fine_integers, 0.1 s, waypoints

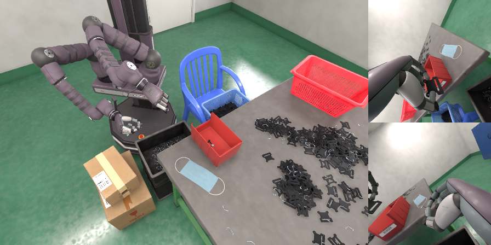R 485 240 800, -11 97 -23, 98 14 11, 0, tips 17 33 121, 18 44 123, 7 37 70, -9 35 61, -22 34 55. L 416 364 905, -27 46 -85, -70 -70 -16, 18, tips 15 -17 122, 15 -65 123, 7 -36 71, -9 -34 63, -23 -33 56. Camera 1063 580 1649, -60 -11 -79, -18 98 0
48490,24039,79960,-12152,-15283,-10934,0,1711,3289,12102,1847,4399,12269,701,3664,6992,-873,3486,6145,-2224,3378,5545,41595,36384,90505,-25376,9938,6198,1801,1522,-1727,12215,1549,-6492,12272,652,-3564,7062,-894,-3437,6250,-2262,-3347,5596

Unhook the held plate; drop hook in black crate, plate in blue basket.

46465,25323,76629,-11781,-16943,-10292,0,1673,3504,12013,1849,4163,12135,691,3573,7083,-871,3446,6142,-2222,3352,5545,36034,41690,90575,-26585,7706,5476,315,1561,-2020,12133,1643,-6176,12152,653,-3575,7017,-897,-3482,6228,-2268,-3428,5537
